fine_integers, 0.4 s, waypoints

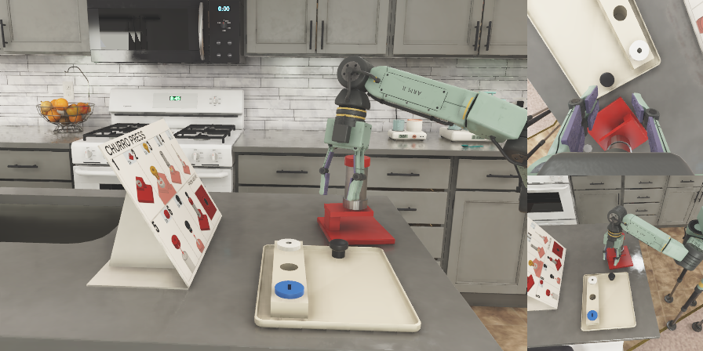R 705 230 143, 10 19 -98, 95 -32 4, 55. Base. Camera 643 1209 400, 22 -95 -23, -97 -23 1
70458,23025,14343,-24604,-17757,-2922,5496,0,0,0

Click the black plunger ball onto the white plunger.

69781,26035,7486,-21989,-20047,-2476,5494,-12,-11,0
